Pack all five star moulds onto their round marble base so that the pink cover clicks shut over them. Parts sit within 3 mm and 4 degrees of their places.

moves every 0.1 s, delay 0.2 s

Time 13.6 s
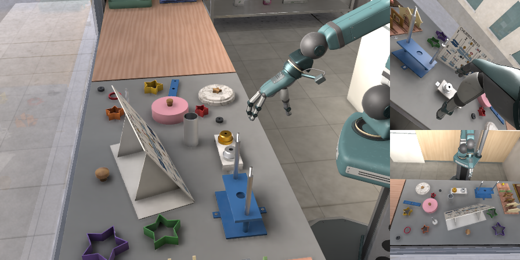C535 R559660504500600499402500482096t515488623i521606624m504606625e669579529

hold
R500497500
R500490500e500491500
R500482500e500482500
R500476500e500477500
R500474500e501478500
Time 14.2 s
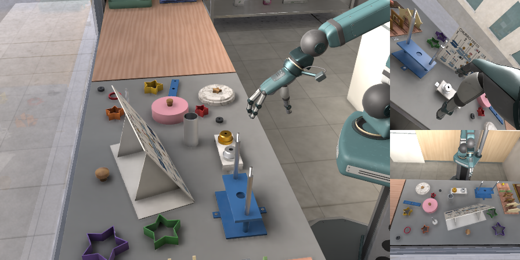C535 R559657504500600499402500482096t515488623i521606624m504606625e669578529

R500476500e501479500
R500481500e500479500
R500487500e498479500
hold
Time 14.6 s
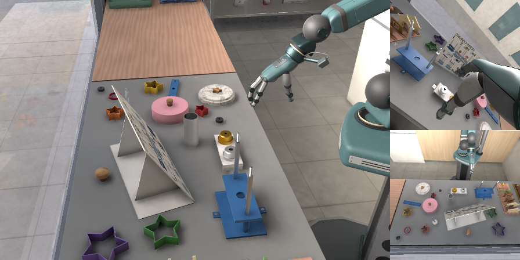C535 R559646504500600499402500482096t515488623i521606624m504606625e669569529

hold
hold
hold
hold
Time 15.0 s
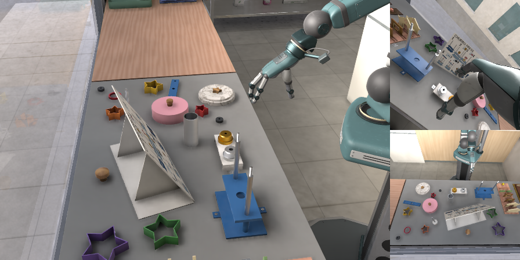C535 R559644504500600499402500482096t515488623i521606624m504606625e669563529

B500500498
B500500489
B500500475
R500500501 B500500460
B500500447
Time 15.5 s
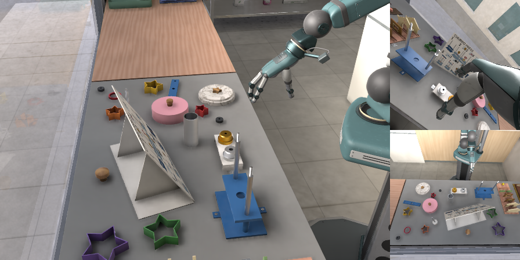C535 R559644506500600499401500484096t515488623i521606624m504606625e669564529

R500500501 B500500437
B500500430
B500500426
B500500425
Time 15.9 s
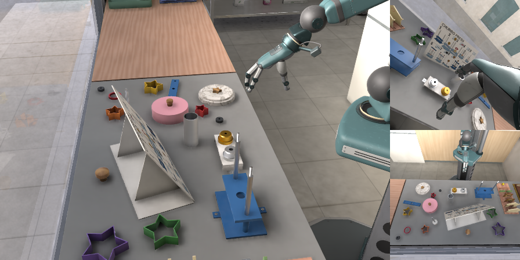C535 R558644521500600499400500498096t515488623i521606624m504606625e670564529

B500500429
B500500434
B500500443
B500500454
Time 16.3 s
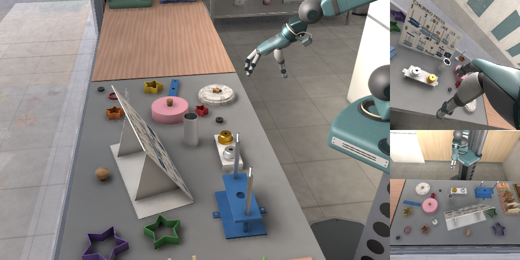C535 R561644547500600499402500522096t515488623i521606624m504606625e672564527

B500500468
B500500483
B504500495
R500500499 B514500499
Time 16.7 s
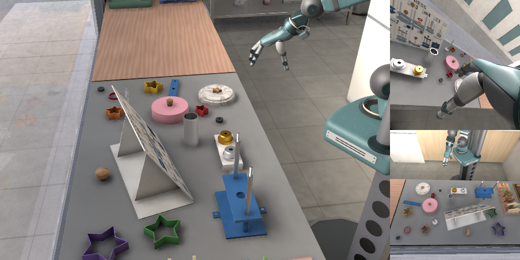C535 R565644560500600499406500534096t515488623i521606624m504606625e673564527

B528500498
B542500497
B553500496
R499500501 B559500495
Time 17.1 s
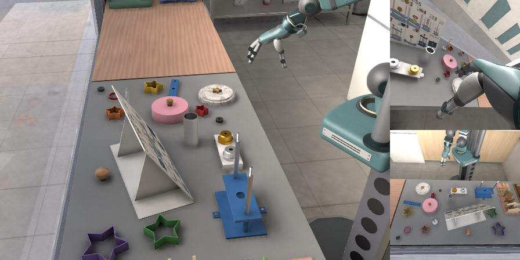C535 R561644567500600499406500534096t515488623i521606624m504606625e667564535

B560500494
B556500494
B549500495
B537500496
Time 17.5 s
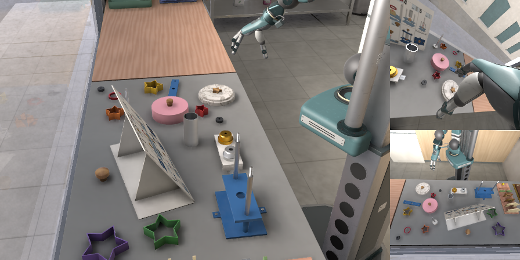C535 R549644586500600499406500535096t515488623i521606624m504606625e656564551

B523500498
hold
hold
hold
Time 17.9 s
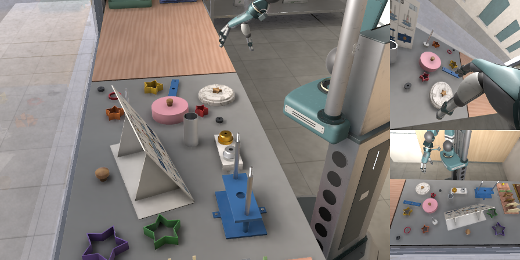C535 R540644601500600499407500536096t515488623i521606624m504606625e647564565

hold
hold
hold
hold
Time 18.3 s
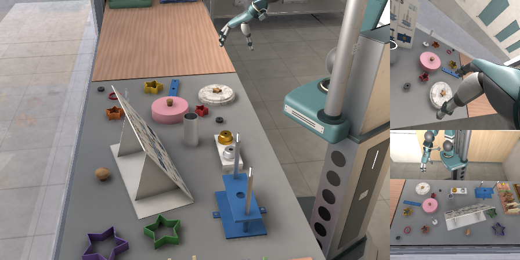C535 R540644601500600499407500536096t515488623i521606624m504606625e647564564

Rm500497500
Ri498500500m500480498
Ri496500500m500453483
Ri495500500m502444459
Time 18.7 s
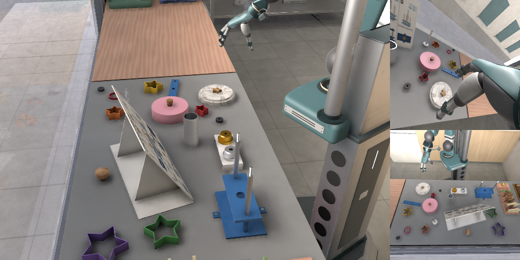C535 R540644601500600499407500536096t515488623i521606624m504604625e647564565

Rm502461454
Ri498500500m502485467
hold
hold
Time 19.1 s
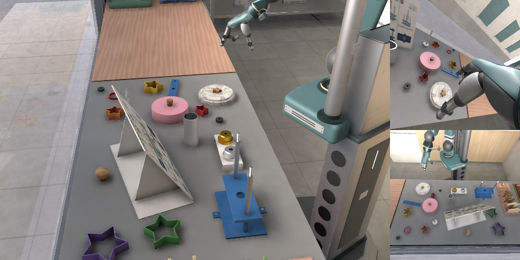C535 R540644601500600499407500536071t515488623i516604624m506544578e647564565

R495506498500500503500t500502501i499498501
R489514496500500506500t500512501i499489501
R481524494500500509500i500488501
R474532492500500511500t500512501i500488500
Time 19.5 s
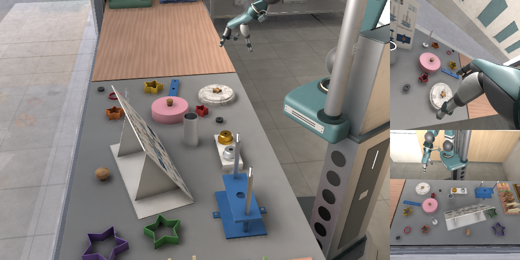C535 R538647600496600499407496536067t515490624i515601625m506544574e646563565

R470538491500500513500t500507499i500489500
R468541490499499513500t500506499i500487500
R468543489498499511500t500509499i500488500
R468544489498499509500t500511500i500495500
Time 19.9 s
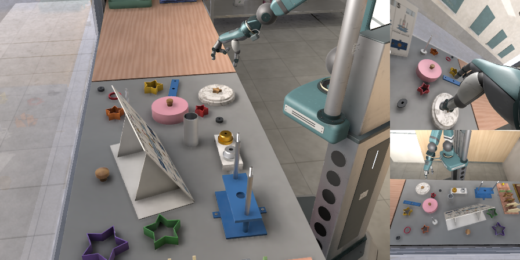C535 R525662596479598499409481536045t515504625i515584625m506544574e631562571

R469545490497500506500t500511500i500495500
R471545491496500504500t500502500i500495500
R476545493496500502500t501512498i502483497m500500497
R481542494497500502500t500503500i500499500m500499500
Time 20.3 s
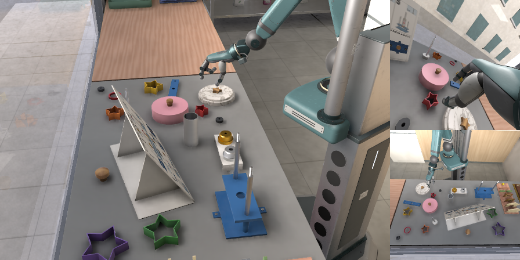C535 R512680592471595494410475537030t515515625i515576625m506544574e605566576

R489533497t500510499i500493499m500500499
R496524499t499498500i499508501m500500502
R499514499
R500507499t500496501m500500501
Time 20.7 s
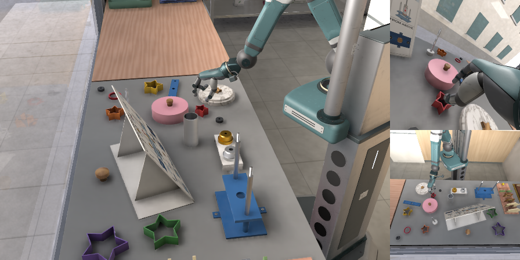C535 R507694590470595492411475538019t515522624i516569625m506543573e591573579

R500503500
hold
hold
hold
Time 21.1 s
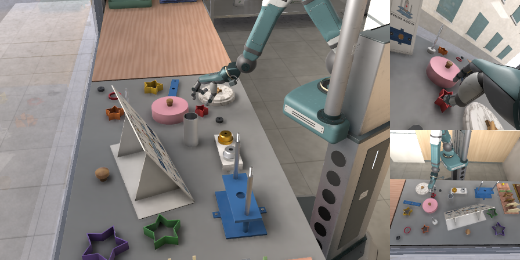C535 R507697590469595492411474537026t515518624i515575625m506543574e587575580

R500505500
R501512500
R501517500
R500519500
R500518500
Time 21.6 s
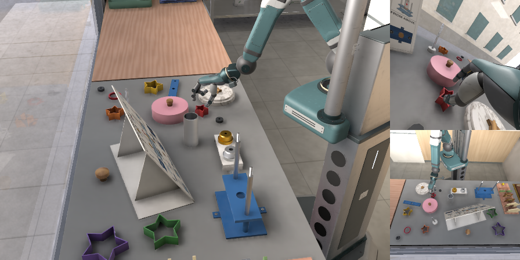C535 R507699590469595492411474537026t515518625i515575625m506543574e584577580

R500516500t500504500i500496500
R501511500
R501507501t500502499i500499500
Rt500506499i500497500m500500499
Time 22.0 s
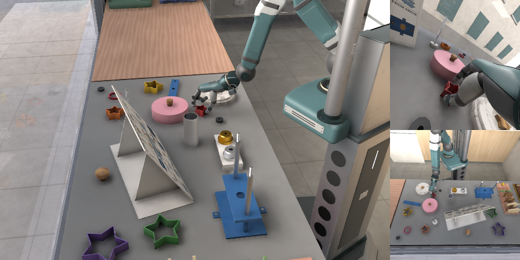C535 R507708590469595492411474537023t515520625i515574625m506543574e577582582

Rt499500500i500501500m500501500
R500499499503498499500t500503500i500497500m500500499
R500499499506494498500t500504499i500496499m500500497
R500500498509492497500
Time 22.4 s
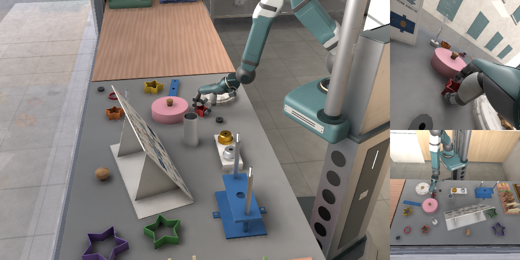C535 R507709590469595492411474538018t515524624i515572625m506543574e577583582

R500500498511490496500t500501500i500499500m500500501
R500499498512489496500t500503500i500497500m500500501
R500499498512489497500m500500498
R501500498510491498500
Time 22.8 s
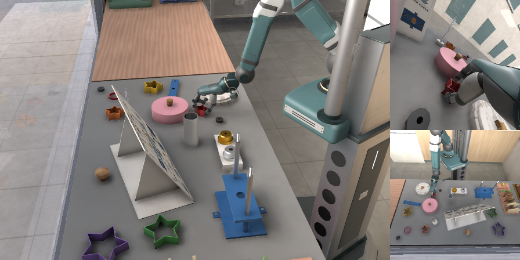C535 R507709590474597502406474522017t515525624i515571625m506543572e577582581

R501500499508493499500m500500497
R500500499505496500500t500502500i500498500
Rt500501500
Ri500499500m500500501
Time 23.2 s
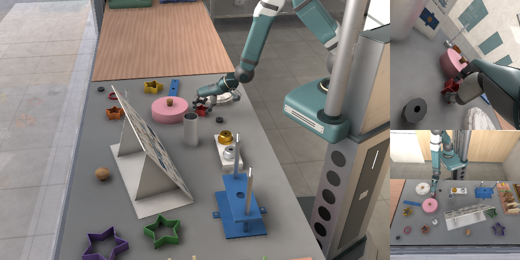C535 R507708590475596513404474506016t515525624i515570625m506543569e578582580

Rt500502499i501497499
Rt500504499i501495499
Rm500501499
Rm500501498
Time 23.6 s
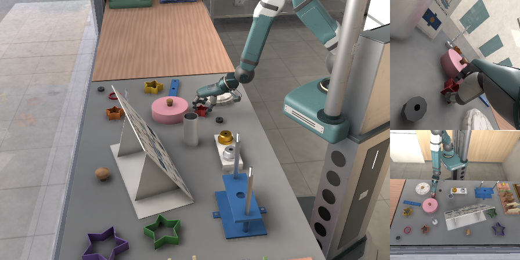C535 R507708590475596513404474506016t515525624i515570625m506543570e577582580

Rm500500497
Rm500500498
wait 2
R501492501
R501483502
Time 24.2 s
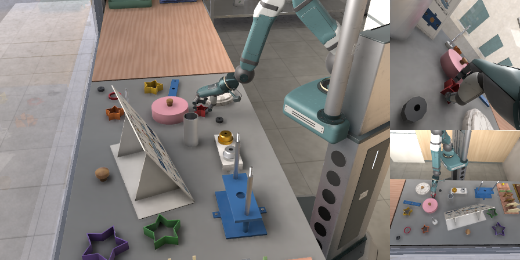C535 R507708590475596513404474506016t515525624i516569625m506544567e577582580

R505474508500502501500
R510470517500505502500
R516473530500508502500
R521479539500511502500
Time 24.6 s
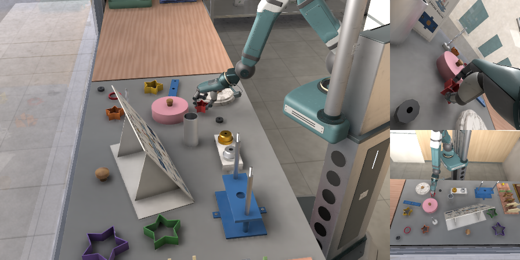C535 R508700592474596513404473508016t515525624i516569625m506544567e586576580

R523485544499512502500
R523488545499513500500
R522492543499512498500
R519496538499510497500
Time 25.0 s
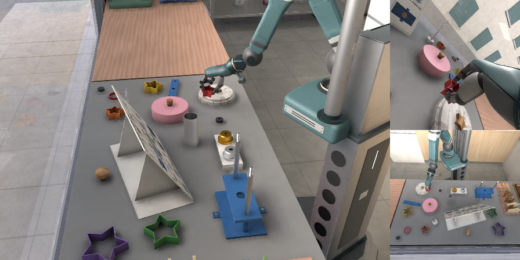C535 R517692608474595516407471523016t515525624i516569625m506544567e596571584

R514500529499508497500
R510503520499505498500
R506504512500503499500
R503504505
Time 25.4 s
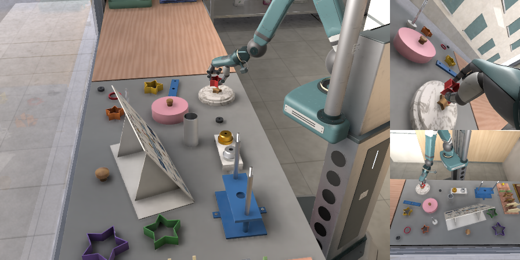C535 R523691621479596517410474535016t515525624i516569625m506544567e599570586

hold
R500501501
hold
R500500500
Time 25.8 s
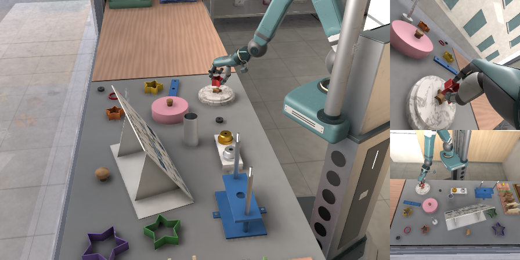C535 R524692624480596518411475537016t515525624i516569625m506544567e599571588

R500500500
R500505500499500499500
R499510501499500498500
R498512501
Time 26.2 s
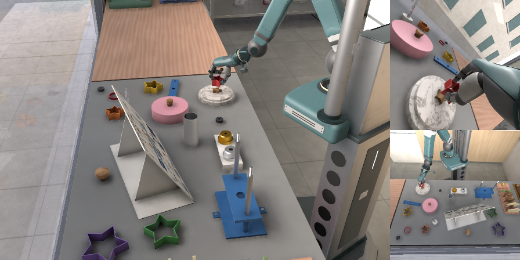C535 R524692624480596518411475537016t515525624i516569625m506544567e598571588

R499511500
R500509500
R500508500
R500507500
